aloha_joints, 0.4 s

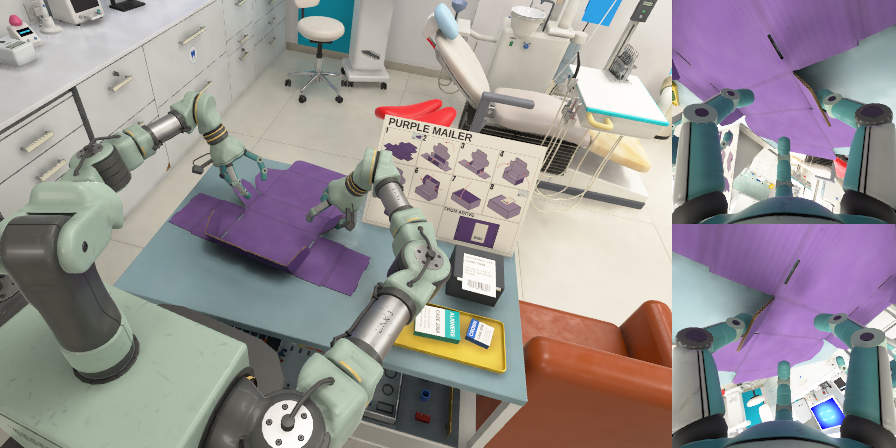R joints 85 17 -78 59 -105 87 104, 651 -22 70, 8 49 -87, 0 87 50, 77, tips 0 -47 146, 40 23 147, -40 23 146. L joints 85 31 -75 49 -106 102 72, 659 210 70, 5 -50 -86, 6 87 -50, 77, tips 0 47 146, 40 -23 147, -40 -23 147. Torso joints 330. Base. Camera -110 -294 809, 69 21 -69, 37 -92 9
[1.482, 0.536, -1.303, 0.849, -1.846, 1.782, 1.262, 0.54, 0.000, 0.047, 0.146, 0.040, -0.023, 0.147, -0.040, -0.023, 0.147, 1.490, 0.304, -1.366, 1.032, -1.835, 1.520, 1.823, 0.54, 0.000, -0.047, 0.146, 0.040, 0.023, 0.147, -0.040, 0.023, 0.146, 0.330, 0.000, 0.000, 0.000]

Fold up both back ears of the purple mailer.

[1.475, 0.503, -1.250, 0.873, -1.800, 1.769, 1.319, 0.53, 0.000, 0.045, 0.147, 0.040, -0.023, 0.147, -0.040, -0.023, 0.147, 1.484, 0.243, -1.313, 0.991, -1.799, 1.487, 1.836, 0.53, 0.000, -0.046, 0.146, 0.039, 0.023, 0.147, -0.040, 0.023, 0.146, 0.330, 0.000, 0.000, 0.000]
